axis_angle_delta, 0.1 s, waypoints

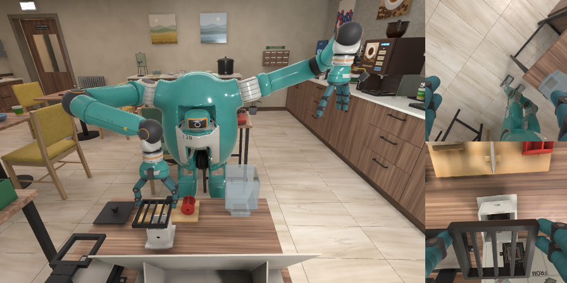R 476 -105 157, 12 -1 -99, -1 100 -1, 98, tips 0 -60 146, 12 55 147, -12 54 147. L 283 494 404, 0 0 -100, 58 -82 0, 126, tips 0 75 145, 12 -74 147, -12 -74 147. Base. Camera 999 91 601, -91 -3 -41, -2 100 -2

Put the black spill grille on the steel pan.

right position: -0.9 -5.0 -1.0; rotation: 0.20 0.97 -0.16 0.7; gripper: 8.2; thumb: 0.0 1.1 0.0; index: 0.0 -0.7 0.1; middle: 0.0 -0.9 0.0
left position: 0.0 0.0 0.0; rotation: 0.92 -0.40 -0.02 0.1
base: -0.1 0.0 0.0
